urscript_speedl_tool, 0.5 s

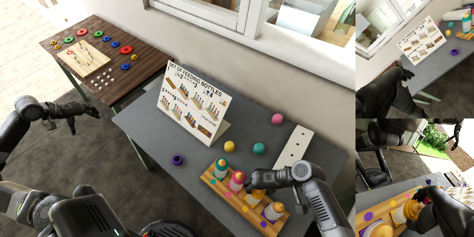R 228 830 234, 0 100 -1, -97 0 23, 45, tips 15 16 124, 24 76 125, 6 76 125, -10 40 60, -21 40 55. L -461 680 491, 1 100 0, -72 0 -69, 96, tips 15 12 123, 21 -106 124, 4 -106 125, -13 -107 122, -28 -104 102. Base. Camera 974, -8 81 58, 100 10 0

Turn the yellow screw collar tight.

speedl(in_tool([0.001, -0.001, 0.003, 0.00, 0.00, 1.71]), a=5) # right
rq_move(176) # right
set_thumb([0.002, 0.000, -0.002]) # right
set_index([0.000, 0.000, 0.000]) # right
set_middle([0.000, 0.000, 0.000]) # right
set_ring([0.000, 0.003, -0.006]) # right
set_little([-0.001, 0.004, -0.008]) # right
speedl(in_tool([0.001, 0.001, -0.001, 0.00, 0.00, 0.00]), a=5) # left
rq_move(0) # left
set_thumb([0.000, 0.000, 0.000]) # left
set_index([0.000, 0.000, 0.000]) # left
set_middle([0.000, 0.000, 0.000]) # left
set_ring([0.000, 0.000, 0.000]) # left
set_little([0.000, 0.000, 0.000]) # left
set_base([0.000, 0.000, 0.000])
